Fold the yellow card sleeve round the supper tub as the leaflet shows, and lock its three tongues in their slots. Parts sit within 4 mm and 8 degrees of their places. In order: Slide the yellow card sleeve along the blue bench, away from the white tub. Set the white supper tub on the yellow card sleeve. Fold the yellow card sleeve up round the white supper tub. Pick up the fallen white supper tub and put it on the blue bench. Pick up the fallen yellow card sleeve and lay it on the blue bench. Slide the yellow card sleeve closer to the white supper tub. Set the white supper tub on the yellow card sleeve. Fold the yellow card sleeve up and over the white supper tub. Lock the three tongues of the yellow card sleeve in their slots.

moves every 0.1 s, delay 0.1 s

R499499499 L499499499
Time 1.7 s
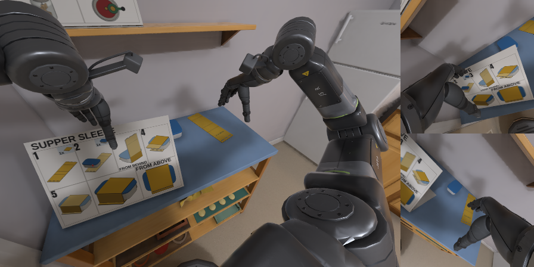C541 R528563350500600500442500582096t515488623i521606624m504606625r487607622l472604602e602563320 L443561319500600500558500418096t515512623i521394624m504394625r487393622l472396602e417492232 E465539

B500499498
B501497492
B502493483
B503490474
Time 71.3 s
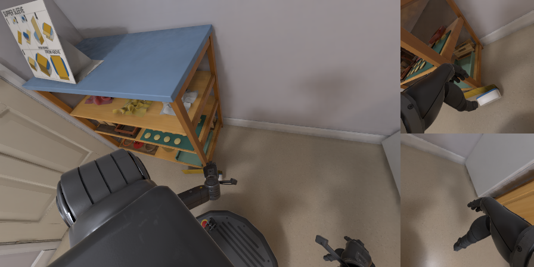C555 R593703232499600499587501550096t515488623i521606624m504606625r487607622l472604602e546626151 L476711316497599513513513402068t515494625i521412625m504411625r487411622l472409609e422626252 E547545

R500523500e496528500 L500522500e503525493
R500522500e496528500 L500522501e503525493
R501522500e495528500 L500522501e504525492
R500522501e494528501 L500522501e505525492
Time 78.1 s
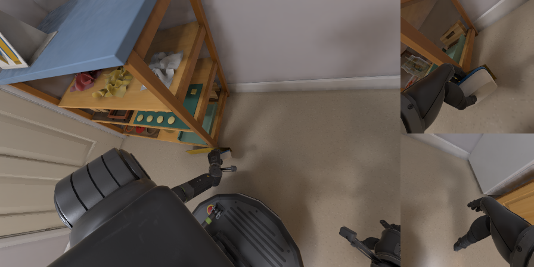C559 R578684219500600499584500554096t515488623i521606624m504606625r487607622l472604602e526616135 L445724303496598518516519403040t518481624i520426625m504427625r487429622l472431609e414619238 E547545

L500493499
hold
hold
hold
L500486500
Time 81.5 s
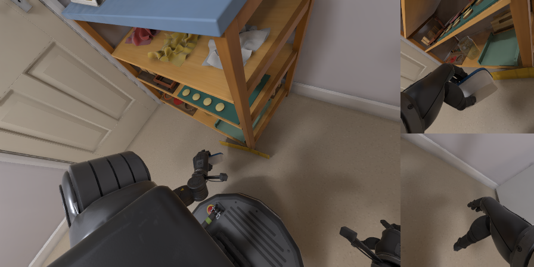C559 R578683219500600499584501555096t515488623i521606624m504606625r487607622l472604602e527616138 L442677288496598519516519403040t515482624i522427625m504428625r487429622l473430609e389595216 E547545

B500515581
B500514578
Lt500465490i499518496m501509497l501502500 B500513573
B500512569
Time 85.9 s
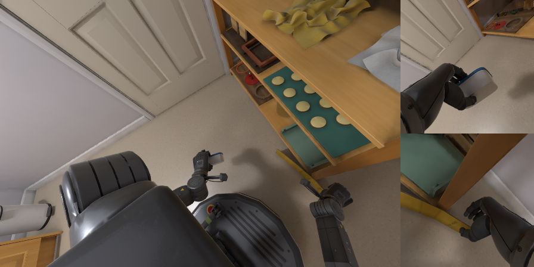C559 R570723252500600500586500550031t515524624i521570625m504570625r488570622l473572609e536625179 L442677287496598519517519403040t517482624i520427626m504428625r487429622l472431610e390595217 E547545

R500511501
hold
hold
hold
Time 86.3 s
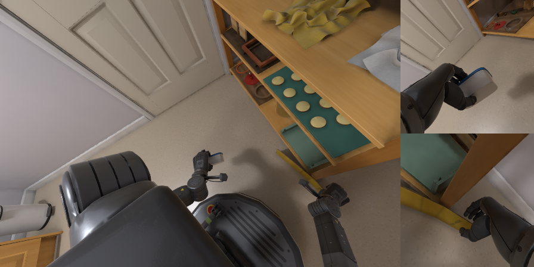C559 R570729252500600501586500550031t515524624i521570625m504570625r488570622l473572609e537625184 L442677287497598519517519403040t517482624i521427626m504428625r487429622l472431609e390595217 E547545

Rt500505500i500495500m500495500r500495500l500496500
hold
Ri500495500r500495500l500495500
Rt500504500i500495500m500495500r500495500l500495500
Rt500504500i500495500m500495500r500495500l500495500
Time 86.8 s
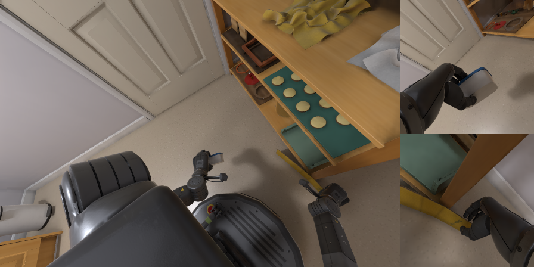C559 R570729252500600500586500550023t515528624i521566625m504566625r488566622l473569609e537625184 L442677287497598519517519403040t517482624i521427626m504428625r487429622l472431609e390595217 E547545

Ri500495500r500495500l500494500
Rt500504500i500495500m500495500r500495500l500494500
Rt500504500i500495500m500495500r500495500l500494500
Rt500504500i500494500m500495500r500494500l500494500 Lt500465489l500502500
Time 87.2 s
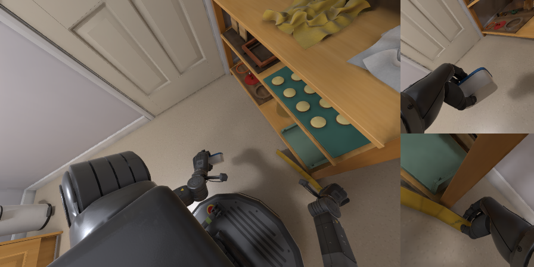C559 R570729252500600500586500550014t515532624i521560626m504561625r488560622l472562609e537625184 L442677287497598519517519403040t517482624i521427626m504428625r487429622l472431609e390595217 E547545

Rt500504500i500494500m500495500r500494500l500494500
Rt499504500i500494500m500495500r500494500l500495500
Rt499504500m500495500
Rt500504499i500496499m500499500r500496499l500496500
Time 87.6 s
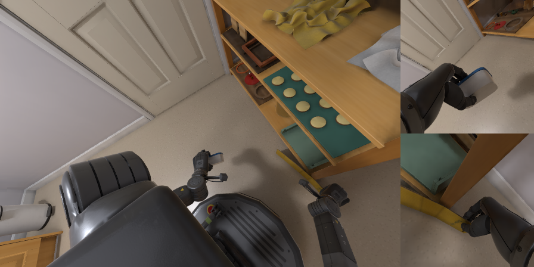C559 R570729252500600500586500550003t516536624i521554626m504555625r488554622l472555610e537625184 L442677287497598519517519403040t517482624i521427626m504428625r487429622l472431609e390595217 E547545

Rt502515494i499492496m500498498l500496500
Rt503525489i499487494m500496497r501496498
Rt503528487i499485493m500494496r501496498
R500499500i498484493l501498499
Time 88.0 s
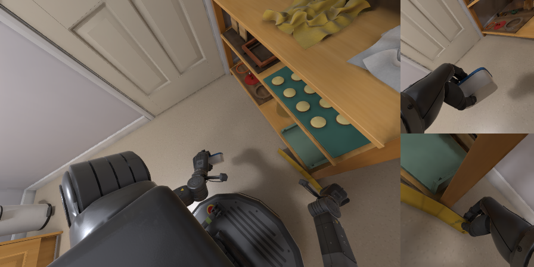C559 R570729252500600500586500550000t515538624i521552626m504552625r487551622l472550610e537625184 L442677287496598519517519403040t517482624i521427626m504428625r487429622l472431609e390595217 E547545

R500498500
R498493499m501496498
R495487496r500497499
R492481493
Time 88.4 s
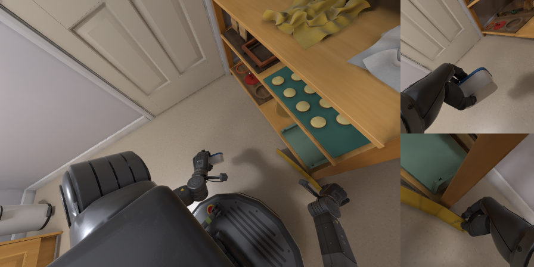C559 R570728252500600500586500550000t518538624i528550625m504551624r488550621l473549609e536625183 L442677287497598519517519403040t517482624i521427626m504428625r487429622l472431609e390595217 E547545

R490478489t500528487i492484492l501499500
R488477487 Lt499465490l501502500
R487477486e494499469
R487477487r501497498l500499499
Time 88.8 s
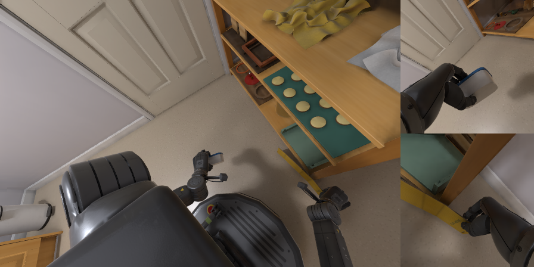C559 R566720248500600500586500550000t516539624i522552626m504551624r487550621l473549609e533626172 L442677287497598519517519403040t517482624i521427626m504428625r487429622l472431609e390595217 E547545

R488479488
R492487492
hold
Ri499482492m500496499r500499500l500501500
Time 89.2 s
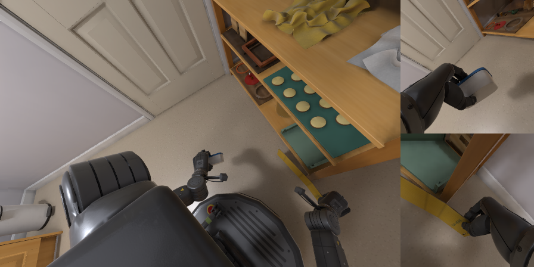C559 R562713244500600500586500550000t515539624i520552626m504551624r488549621l473548608e531625163 L442678287497598519516519403040t516483625i521427626m504428625r487429622l473431609e390595217 E547545

hold
hold
R500489493500498500500
R501479486500496500500r501497499
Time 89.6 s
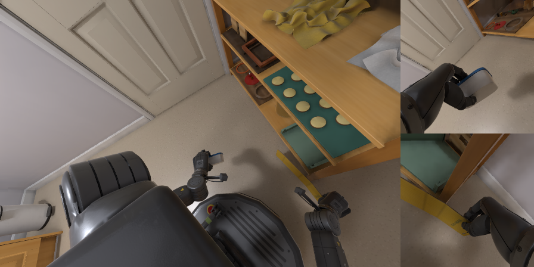C559 R562713243500600500586500550000t515539624i522552626m504551625r487550621l473549609e531625163 L442677287497598519516519403040t516483625i521427626m504428625r487429622l473431609e390595217 E547545

R501472481500494500500
R502471481500493500500
R502471480500493500500
R502471480500494500500e516487468
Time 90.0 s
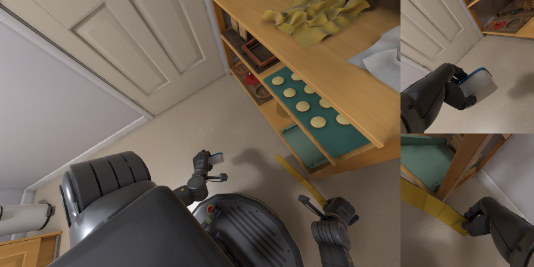C559 R562704237500600500583500556000t515539624i522552626m504551625r488550622l473549609e533622152 L442677287497598519516519403040t516483625i521427626m504428625r487429622l473431609e390595217 E547545

R501470480500494500500
R501470480500493500500
R501471480500493500500
R502471480500493500500
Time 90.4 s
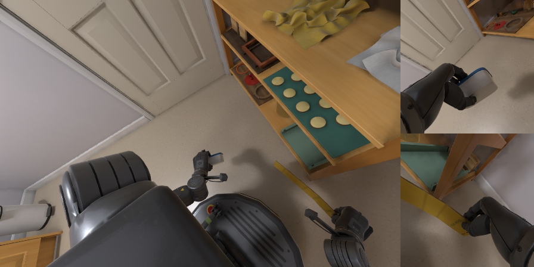C559 R563693230500600500578500563000t515539624i522552626m504551625r488550622l473549609e539617140 L442678288497598519516519403040t516483625i521427626m504428625r487429622l473431609e390595218 E547545

R502471480500494500500
R502471480500494500500
R502472482500494501500t503526488i497481491
R501475484500494501500
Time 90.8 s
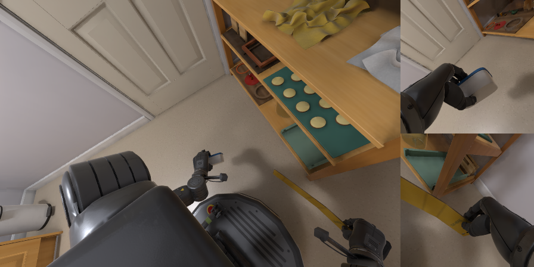C559 R564681222500600500572500570000t515539624i522552626m504551625r488550622l473549609e545610129 L442678288497598519516519403040t516483625i521427626m504428625r487429622l473431609e390595218 E547545

R501484490
hold
R500499499
hold
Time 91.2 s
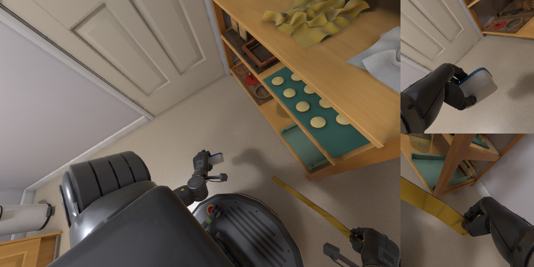C559 R564675218499600500568500573000t516539624i522552626m504551625r488549622l473549608e550604124 L442678288496598519516519403040t516483625i521427626m504428625r487429622l473431609e390595218 E547545

hold
B498503495
B492511482
B485522463
R499497500500500499500 B479531449
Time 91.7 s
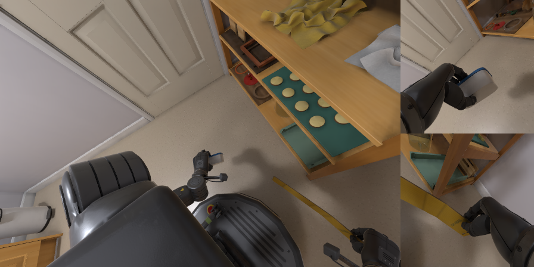C559 R564675218499600500568501573000t516539624i522552626m504551625r488549622l473549608e549604124 L441677288496598519516519403040t516483625i521427626m504428625r487429622l473431609e389595218 E547545

B477534443
B478532446
B483525457
B490515475
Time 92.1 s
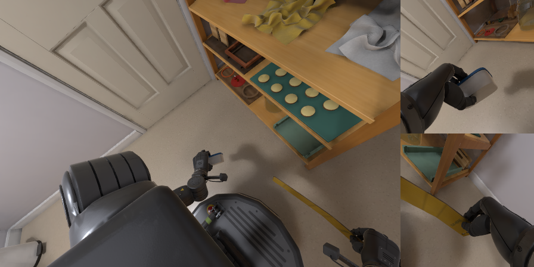C559 R565675218500600500568500573000t516539624i522552626m504551625r488549622l473549608e547605122 L443678288497598519516519403040t516483625i521427626m504428625r487429622l473431609e389595219 E547545

hold
hold
hold
Lr500505499l499501500
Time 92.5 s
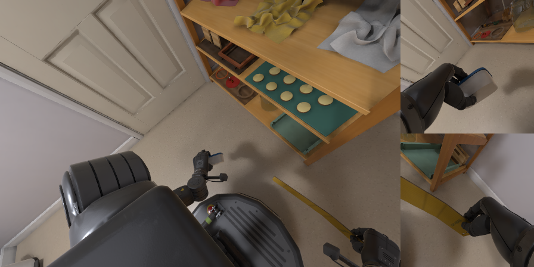C559 R565675218500600500568500573000t516539624i522552626m504551625r488549622l473549608e550604124 L442678288496598519516519403040t516483625i521427626m504428625r487429622l473431609e390595218 E547545

hold
R499499500
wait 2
R501497500 L500497500
R501492501e491497500 L501492501e499496499
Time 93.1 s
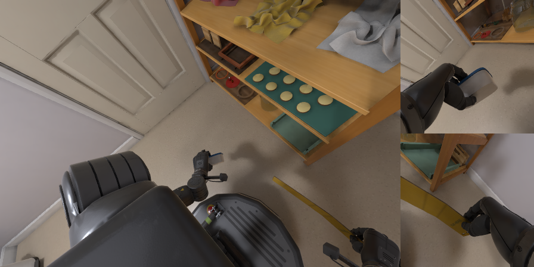C559 R564675218500600500568500573000t516539624i522552626m504551625r488549622l473549608e550605124 L442678288496598519516519403040t516483625i521427626m504428625r487429622l472431609e390595218 E547545

R502485502501500499500e484492500 L501486502501500499500r501506498l501502500e499491499
R501479502e480485500 L502479502e499485499
R501475500e482480501 L501475500e499481498
R501471500e483477501 L501470500r500505499e498478497
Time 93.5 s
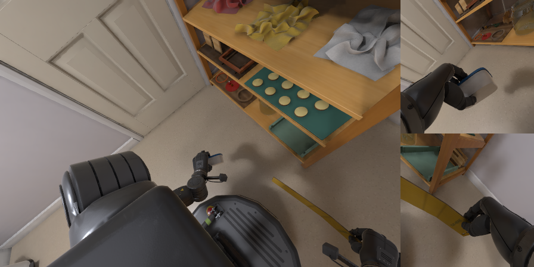C559 R567676221501600501569499573000t516539624i522552626m504551625r488549622l473549608e546608126 L446679292498598520516520403040t516483625i521427626m504428625r487430622l472431609e392598221 E547545

R500469500500500500500i497480490m500497498e485476500 L500469500500500500500e497477497
R500472500e487476501 L500472500e498478498
R500474500e489476501 L500473500e498478498
R499476500500500500500e490476502 L500474500e499479498
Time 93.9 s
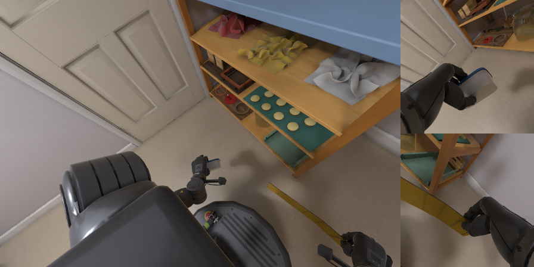C557 R574681227501600501570498571000t516539624i522552626m504551624r488549622l473549608e545615132 L454684300498598520513520403040t516483625i521427625m504428625r487430622l472431609e398606230 E547545

R500475500e491476502 L500474500e499479498
R500477500e491476502 L500477500e499479498
R500477500e491477502 L500476499e499479498
R500476500e492477502 L500475500e498479498
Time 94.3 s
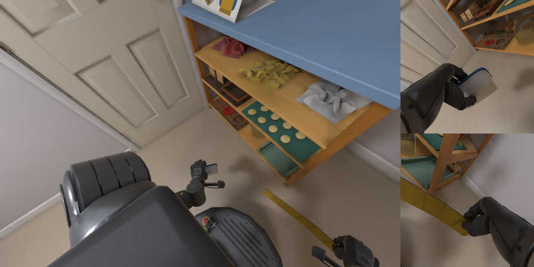C556 R580686232501600501571498570000t516539624i522552626m504551624r488549622l473549608e546620139 L462689308499598520512520403040t516483625i521427626m504428625r487430622l472431609e404612238 E547545

R500477500e493477502 L500476499e498479498
R500478500e493477502 L500477500e499479499
R500477500e493477502 L500477499e499479499
R500477500e493477502 L500476500e499479498
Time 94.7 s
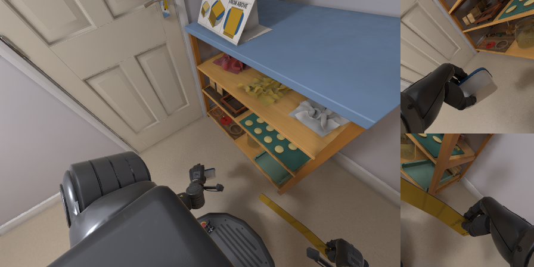C554 R586690237501600501572498569000t516539624i522552626m504551624r488549622l473549608e548624146 L468693314499598520511520403040t516483625i521427626m504428625r487430622l472431609e409617244 E547545

R499478500e493478502 L499477499e499479498
R499478499e492478502 L499476500e499479498
R500478499e492478502 L499477500e499479499
R500478499e492478503 L500477500e499479499
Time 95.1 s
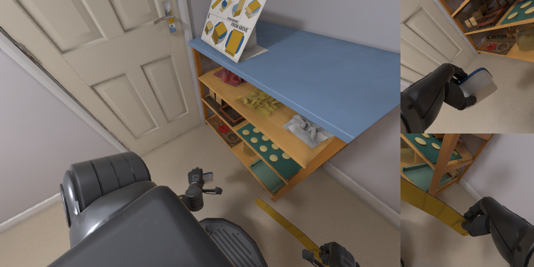C552 R590693241501600501573498569000t516539624i522552626m504551624r488549622l473549608e549626151 L473696319499598520510520403040t516483625i521427625m504428625r487430622l472431609e414619249 E547545

R500479500499500501500e493479504 L500478499499500501500e499479499
R499480500e492479504 L500478499e500480499
R500484499m501497499l501500500e491479505 L499482499e501480500
R499489499e491483505 L500487500e501484500
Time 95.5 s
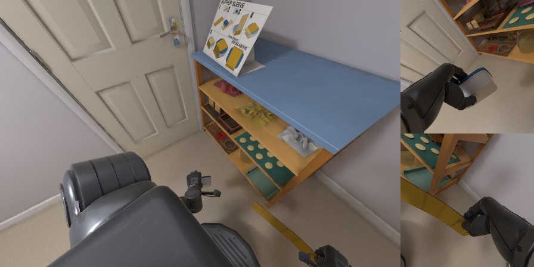C550 R596696246500600500573499568000t516539624i522552626m504551624r488549622l473549608e551630157 L479699324498598519509519402040t516483625i521427625m504428625r487430622l472431609e419624254 E547545

Re492491504 L500493500
hold
Ri497480490m500498499r500497498l499500500
hold
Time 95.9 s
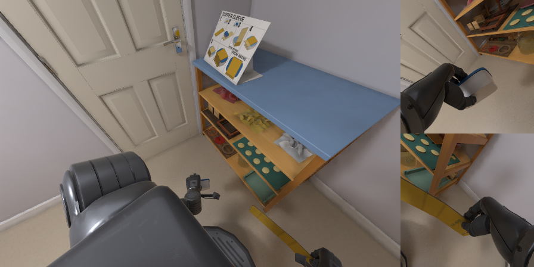C549 R598700247500600500573500568000t516539624i522552626m505551625r488550622l474549609e550631161 L481703326498598519509519402040t516483625i521427626m504428625r487430622l472431609e422626257 E547545

hold
hold
E496499
E477491
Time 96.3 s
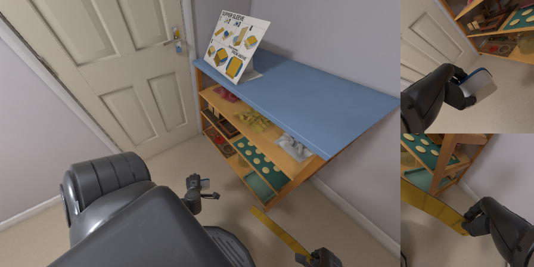C549 R598699247500600500573500568000t516539624i522552626m505551625r487549621l473549609e550631161 L481702326498598519509519402040t516483625i521427626m504428625r487430622l472431609e422625257 E547545

E446478
E412464
E388455
E379451
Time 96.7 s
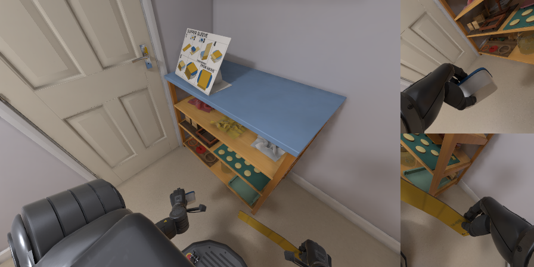C545 R590701269500600500555500583000t516539624i522552626m505551625r487549621l473549609e565633173 L458704317494598518532519407040t516483625i521427626m504428625r487430622l472431609e418627236 E533539

E388455
E416466
hold
hold
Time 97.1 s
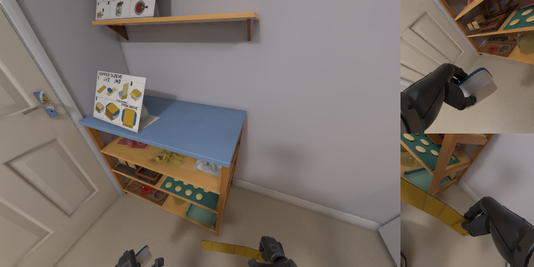C536 R564705302500600500514500599000t516539624i522552626m505551625r487549621l473549609e582637204 L424707289487598514569519430040t516483625i521427625m504428625r487430622l472431609e422631198 E508529

hold
hold
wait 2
R500500500
R502496500499501501500 L501496502501501501500
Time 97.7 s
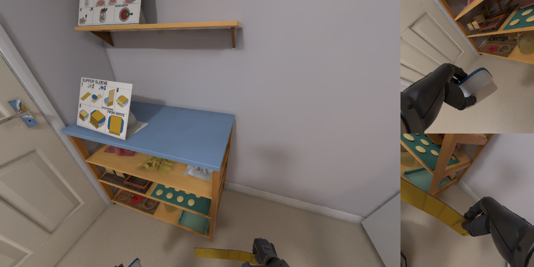C535 R561705304500600500510500600000t516539624i522552626m505551625r487549621l473549609e583637208 L421708286486598513572519433040t516483625i521427626m504428625r487430622l472431609e423631195 E505528

R506487501497504504500 L503489505503504501500
R512476501495507507500 L506481508505507502500
R516467501494510509500 L507474511508509503500
R518462500493511511500 L508471513510510503500
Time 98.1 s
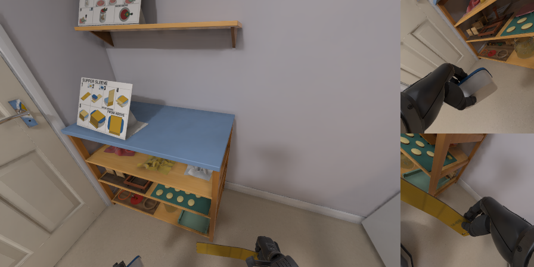C535 R564699304494600496516505599000t516539624i522552626m505551625r487549621l473549609e585636208 L423703288485597518567524430040t516483625i521427625m504428625r487430622l472431609e422630194 E505528

R518460501492512511500 L508470514510511503500
R519460501492512511500 L508470514510511503500e486493496
R518461501492512511500 L508470514510511503500e485493497
R519460500492512512500 L508469514511511504500e485492498
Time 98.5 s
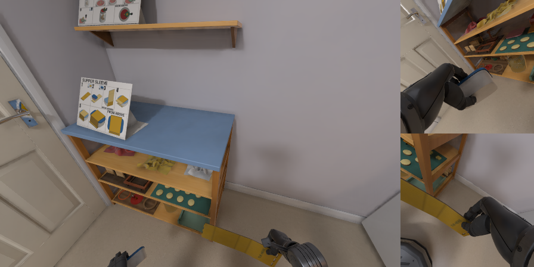C535 R569686304481598490528516595000t516539624i522552626m505551625r487549621l473549609e591634210 L425693293485594531557534425040t516483625i521427625m504428625r487430622l472431609e418627191 E505528

R519460501492512512500 L508469514511511504500
R519461500492511511500 L508470514510511503500
R518462500492511511500 L508471514510511503500
R519460500492512511500 L507470514510511503500
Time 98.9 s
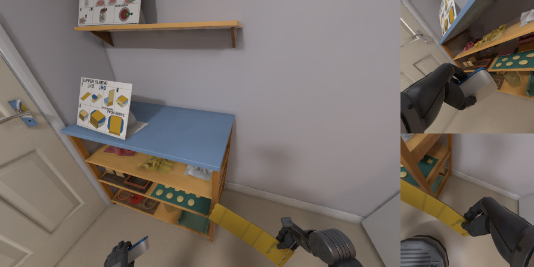C535 R577668304462591484540532586000t516539624i522552626m505551625r487549621l473549609e596632213 L429680299487587548542549423040t516483625i521427625m504428625r487430622l472431609e413624191 E505528

R519461501492512511500 L507471514510511503500t501465490m500508498r501505499l500502500
R519461500492512511500 L507470515510511503500
R518461500492512512500 L507471514510511503500e484494506
R518462500493511512500e520486515 L507470514511511503500e483494508
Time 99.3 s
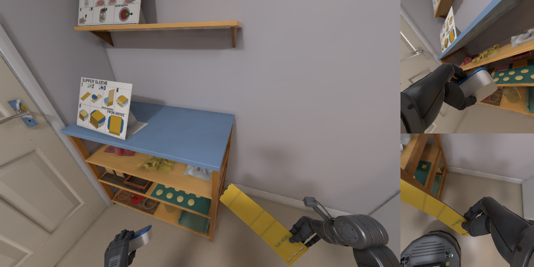C535 R583653303446582483548547574000t516539624i522552626m505551625r487549621l473549609e601629219 L432669305491579561528561426040t516483625i521427625m504428625r487430622l472431609e408622191 E505528

R517462501492511511500e530478511 L508471514511511503500e483494509
R516463503492511511500e535471509 L508470515511511504500
R512465505492512512500e532471510 L507471515510511503500
R508467508492512512500i498479489m500498500e529471510 L506470515510511503500
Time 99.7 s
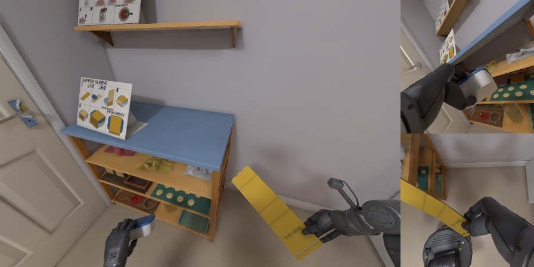C535 R589638304432571485550561561000t516539624i522552626m505551625r487549621l473549609e610622224 L435657311497569572514572432040t516483625i521427625m504428625r487430622l472431609e401620195 E505528

R504469511492511512500e526471512 L507470515510510503500
R500472515493511512500e523471513 L507470516511510503500
R496475518493511512500i499480490m500498499r501498499e519473515 L507470516512510502500
R492476522493511512500e515476518 L507469517512510501500
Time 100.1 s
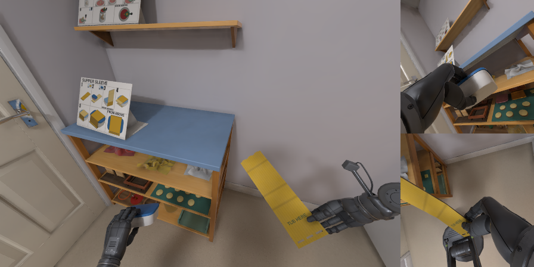C535 R589626308419558489547575547000t515539624i520552626m504552625r487549621l473549609e621611228 L438645317505559581502581441040t516483625i521427625m504428625r487430622l472431609e395618200 E505528

R487478526493511513500e507485523 L508469518513509501500
R483481529493511513500 L508469519513508500500
R478484532493511513500 L508470519514507500500
R476485534494510513500 L508471519514506499500
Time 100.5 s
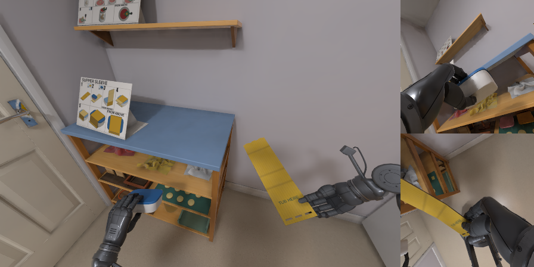C535 R585618317411545496541585534000t516539624i521552626m504552625r488550621l473549609e624605237 L441635323513546588495589454040t516483625i521427625m504428625r487430622l472431609e389616208 E505528

R474485535494510513500 L509470520514505498500
R474485535494511513500 L509470520514505497500
R474486534493511513500 L509470520514505497500
R474486534493511513500 L508471520515504497500
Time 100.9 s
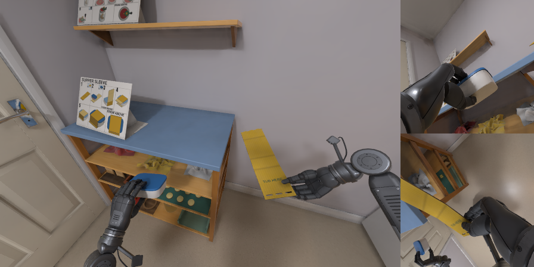C535 R574611332404527507527594519000t516539624i521552626m504552625r488550621l473549609e617607250 L445621332522527594495596474040t516483625i521427625m504428625r487430622l472431609e388617218 E505528

R474486534494510513500 L509471520515504496500
R474485534494511513500 L509473519514504496500
R474485534494511513500 L507477516511503497500
R475486532494510512500t503525488m500497498r500499499 L505483511508502498500
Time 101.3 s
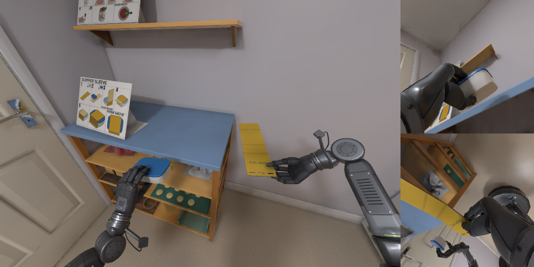C535 R563605346402511519512599507000t516539624i521552626m504552625r488550621l473549609e609608262 L449610340528508596498600492040t516483625i521428625m504428625r487430622l472431609e389620229 E505528

R479488526495508510500 L503490505
R485490518496506507500
R493494509498504504500 L500498499501500500500
hold
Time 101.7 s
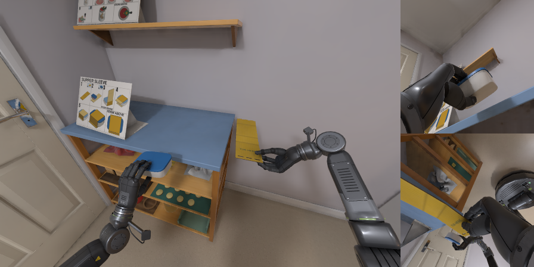C535 R556601355404501527501600500000t516540624i521552626m504552625r488550621l473550609e602608270 L450607342529503596499600497040t516483625i521428625m504428625r487430622l472431609e390621233 E505528

hold
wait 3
L500498498
R500499498
L500497498
